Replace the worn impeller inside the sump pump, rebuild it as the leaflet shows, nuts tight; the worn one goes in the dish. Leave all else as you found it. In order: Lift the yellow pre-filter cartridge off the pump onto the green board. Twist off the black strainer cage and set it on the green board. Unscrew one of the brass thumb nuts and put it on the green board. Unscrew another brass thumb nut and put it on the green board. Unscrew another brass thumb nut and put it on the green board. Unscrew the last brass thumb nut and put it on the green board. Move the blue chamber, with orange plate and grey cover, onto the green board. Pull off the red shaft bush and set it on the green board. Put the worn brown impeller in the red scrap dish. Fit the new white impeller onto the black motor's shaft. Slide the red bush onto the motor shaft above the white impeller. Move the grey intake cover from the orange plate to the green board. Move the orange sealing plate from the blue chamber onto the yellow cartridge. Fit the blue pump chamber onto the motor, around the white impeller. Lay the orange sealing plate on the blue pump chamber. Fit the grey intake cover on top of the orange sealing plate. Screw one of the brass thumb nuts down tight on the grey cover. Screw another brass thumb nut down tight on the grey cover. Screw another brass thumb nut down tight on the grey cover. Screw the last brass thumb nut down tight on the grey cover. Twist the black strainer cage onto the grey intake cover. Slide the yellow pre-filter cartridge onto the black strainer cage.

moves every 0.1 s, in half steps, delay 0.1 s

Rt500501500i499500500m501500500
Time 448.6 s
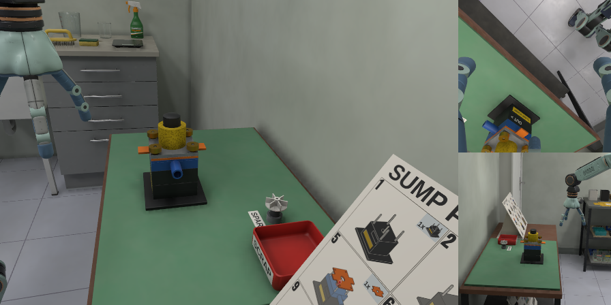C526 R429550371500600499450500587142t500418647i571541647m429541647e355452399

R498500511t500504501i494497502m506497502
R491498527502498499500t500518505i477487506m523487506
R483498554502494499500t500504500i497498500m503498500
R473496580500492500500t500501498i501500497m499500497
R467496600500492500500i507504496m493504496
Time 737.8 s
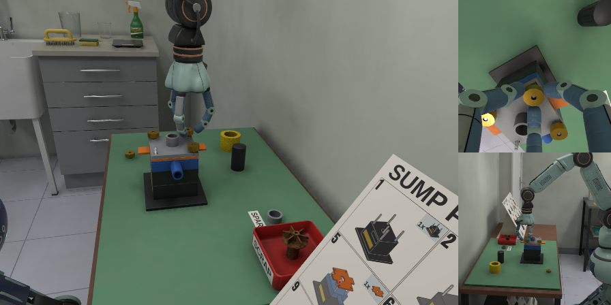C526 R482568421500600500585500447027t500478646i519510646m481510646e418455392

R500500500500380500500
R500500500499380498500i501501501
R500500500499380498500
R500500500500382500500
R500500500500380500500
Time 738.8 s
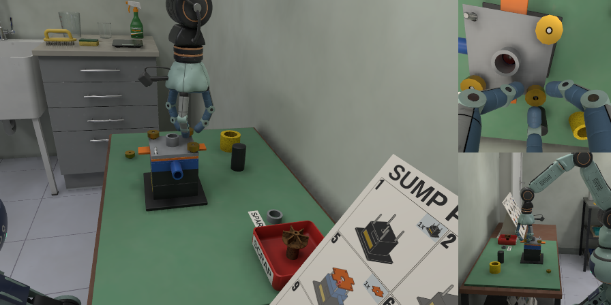C526 R482568421500600500499500600030t500477646i520512647m480511646e418455392

R500500500502382499500
R500502500499380498500t500505500i495497500m504498500
R500504500499380498500
R500506500500390500500t500505500i495497500
R500504500500432500500t500505500i495497500
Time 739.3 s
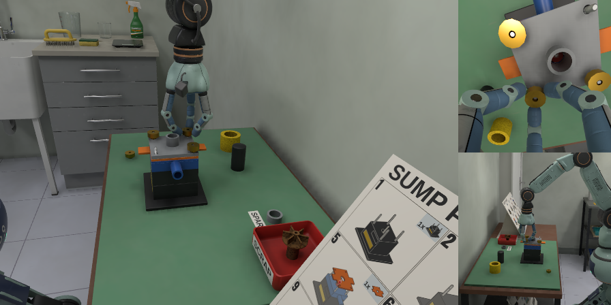C526 R483568421500600500406500534023t500481647i517510647m482510646e419455392

R500502500500476500500t500502499i497498498m504499499
Rt500505497i492494495m510496496
Rt500509495i487491492m515494493
R499500498500508500500t500507497i490494495m511496495
R499500498500548500500
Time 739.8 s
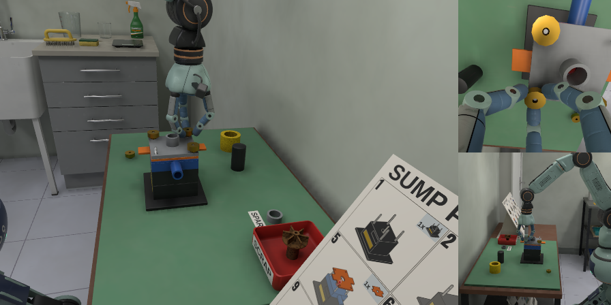C526 R483569421500600500401500515020t500483646i515509646m483508646e419455392

R499500498500590500500i490494495m511496495
R499500498500608500500t500508496i488494494m512495494
R500500500500612500500t500509496i487493493m513494494
R500500500500614500500i486493493
R500500500501614502500t500509496
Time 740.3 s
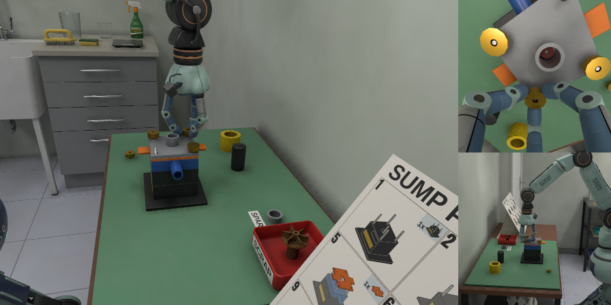C526 R482569421500600500448500585020t500483646i516509646m484509646e419455392

R500500500501616502500
R502500499498616501500
R500500500498614501500
R500500500500614500500
R502500499500614500500i484494492m512493494
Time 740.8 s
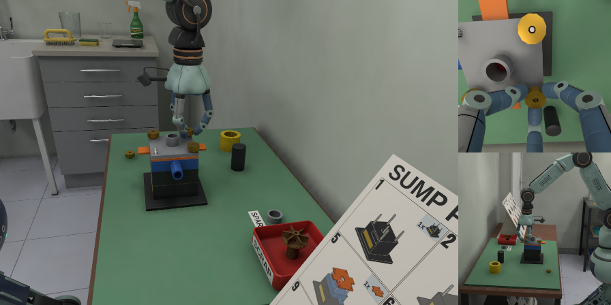C526 R482569421500600500541500591020t500483646i516508647m485509646e419455392

R502500499500614500500
R502500499501612502500
R502500499501612502500
R502500499500614500500
R502500499500614500500
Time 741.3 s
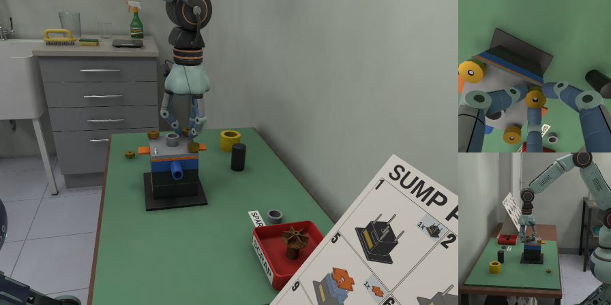C526 R482569421499600500600500508019t500483646i516508647m485508646e419455392

R502500499500614500500
R502500499498616501500
R502500499498614501500
R502500499500614500500
R502500499500614500500
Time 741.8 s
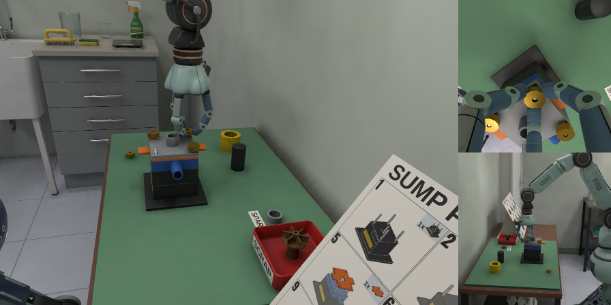C526 R482569421500600500555500416019t500482646i516508646m485508646e419455392

R503500498500614500500
R502500496500616500500i485495493m512495494
R501500497500606500500t500508497i489496495m510496496
R501498497500562500500t500503499i496499499m504499499
R501498497500514500500t500499500i501500500m500501500
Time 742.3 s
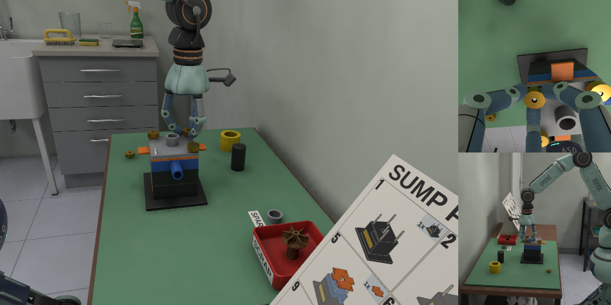C526 R482569421500600500455500411020t500482646i515508646m484508646e419455392

R501498497500478500500t500497500i503501500m498502500
R502498499500452500500t500497499i503502499m498502499
R502496499500422500500
R500496500499396498500t500499500i502501500
R500496500499382498500
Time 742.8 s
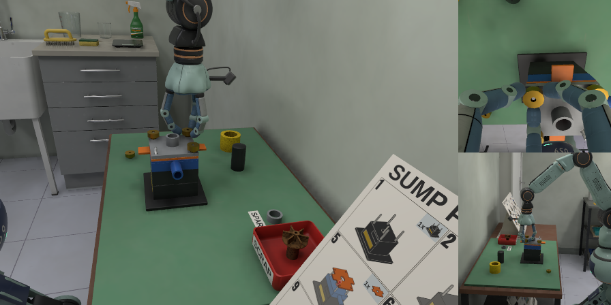C526 R483568421500600500479500402027t500478646i518510646m481510646e419455392

R498498501500380500500i501501501m500501501
R500500500500382500500t500499500
R500502500500382500500
R500500500500382500500m500501500
R500500500500380500500
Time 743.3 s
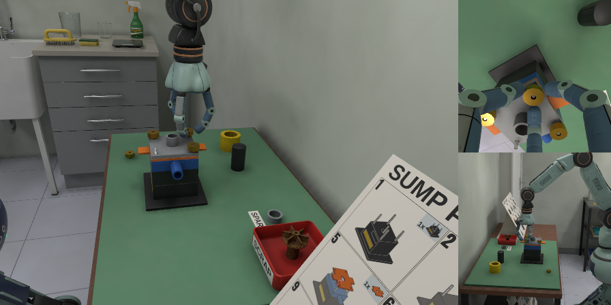C526 R483568421500600500585500447029t500477646i520511647m481511647e418455392

R500500500502380499500
R500500500500382500500
R500500500500380500500
R500500500500382500500
R500500500500382500500
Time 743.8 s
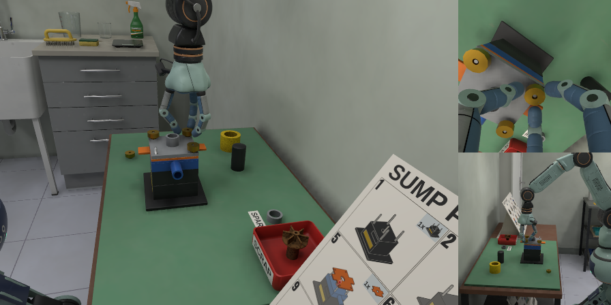C526 R483568421500600500590500544030t500477646i520511647m481512647e418455392

R500500500500382500500
R500500500502380499500
R500500500502380499500
R500500500499382498500
R500500500499382498500
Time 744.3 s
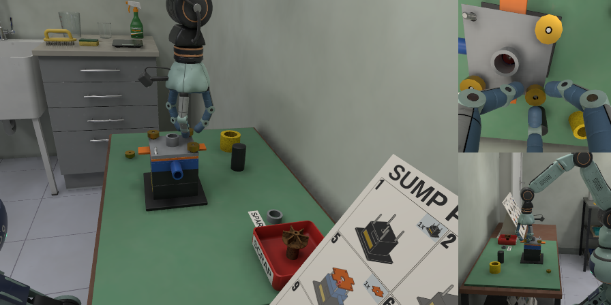C526 R483568421500600500489500599030t500477646i520511647m481512647e418455392

R500502500500382500500
R500504500500380500500t500504500i495497500m504497500
R500504500502382499500
R500504500502390499500t500504500i495497500m504497500
R499502498499430498500t500504500i499500499m500500499
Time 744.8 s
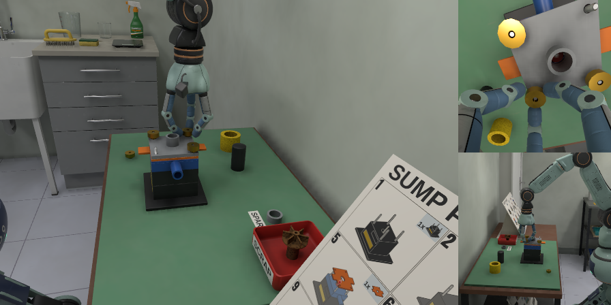C526 R483568421500600500410499544024t500480646i517510647m482510647e419455392

R502502499499474498500t500504500m500501499
Rt500502499i496496498m505498498
Rt500505497i491492496m511494496
R500502500500504500500t500508496i486489493m516491493
R500500500500540500500t500509495i486489492m516491492
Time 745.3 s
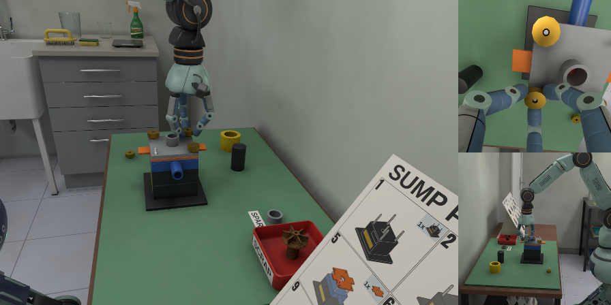C526 R482569421500600500401500514021t500483646i515510647m483509646e419455392

R500500500500584500500
R502500499500608500500i485492492m514492493
R502500499500614500500t500509496m513491493
R502500499500614500500
R502500499500614500500
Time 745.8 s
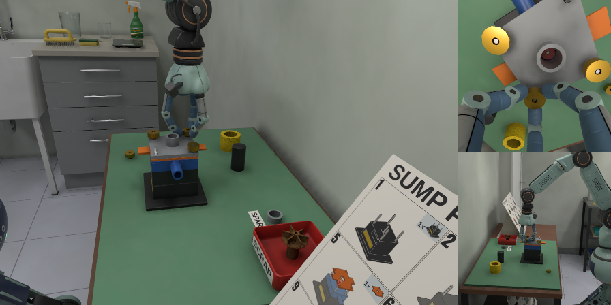C526 R482569421500600500436500577020t500483645i515509647m484510646e419455392

R502500499500616500500
R502500499500616500500
R503500498500616500500
R503500498501616502500
R502500499501616502500
